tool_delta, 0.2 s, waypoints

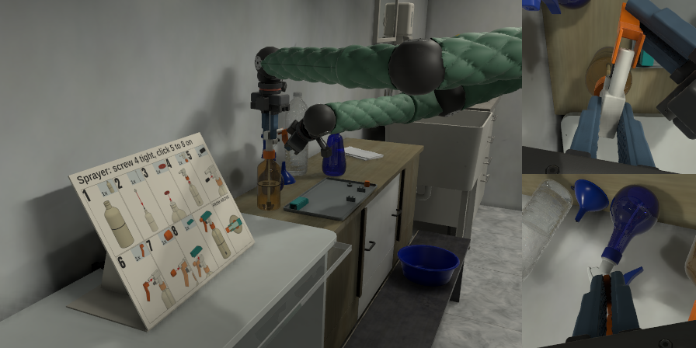R 90 352 1546, -33 51 79, -52 60 -61, 7. L 27 306 1486, 0 100 1, 76 0 -65, 17. Base. Camera 535, 0 28 96, 100 0 0

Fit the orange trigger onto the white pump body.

R494511494500500500493 L500500499500500500483 B500500500
